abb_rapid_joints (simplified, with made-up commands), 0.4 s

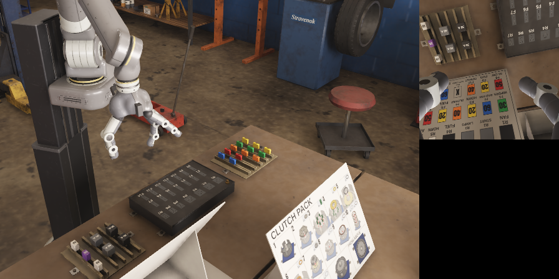R joints 72 22 30 105 -29 66 -104, 415 -375 341, 2 1 -100, 65 76 2, 89, tips 0 -64 176, 30 125 157, 0 49 178, -30 125 157. Torso joints 909. Base. Camera 878 -1318 983, -21 83 -52, 97 26 2
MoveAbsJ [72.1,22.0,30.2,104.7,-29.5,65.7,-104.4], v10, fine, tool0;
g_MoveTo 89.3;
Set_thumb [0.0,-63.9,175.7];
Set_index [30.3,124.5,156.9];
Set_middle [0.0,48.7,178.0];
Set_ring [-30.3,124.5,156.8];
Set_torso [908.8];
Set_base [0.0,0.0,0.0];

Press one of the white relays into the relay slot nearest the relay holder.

MoveAbsJ [71.3,28.2,24.5,102.7,-28.6,59.4,-91.4], v200, fine, tool0;
g_MoveTo 57.5;
Set_thumb [0.0,-48.9,175.9];
Set_index [30.3,125.1,157.3];
Set_middle [0.0,29.7,178.1];
Set_ring [-30.3,125.1,157.3];
